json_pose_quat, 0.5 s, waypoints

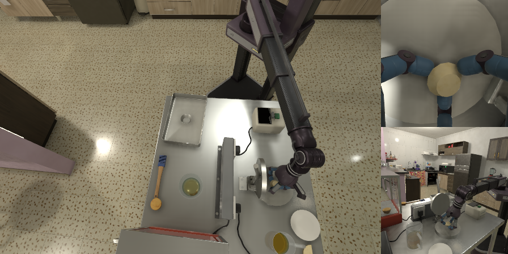R 640 708 30, 32 4 -95, 57 -81 16, 31, tips 0 -21 132, 20 12 132, -22 13 132. Camera 969 620 922, -23 -39 -89, -78 63 -7
{"arm": {"position": [0.640, 0.708, 0.030], "rotation": [0.032, 0.937, 0.309, 0.161], "gripper": 0.031, "thumb": [0.000, -0.021, 0.132], "index": [0.020, 0.012, 0.132], "middle": [-0.022, 0.013, 0.132]}}

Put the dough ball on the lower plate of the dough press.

{"arm": {"position": [0.640, 0.709, 0.025], "rotation": [0.028, 0.941, 0.310, 0.136], "gripper": 0.033, "thumb": [0.000, -0.023, 0.132], "index": [0.021, 0.012, 0.132], "middle": [-0.024, 0.013, 0.132]}}
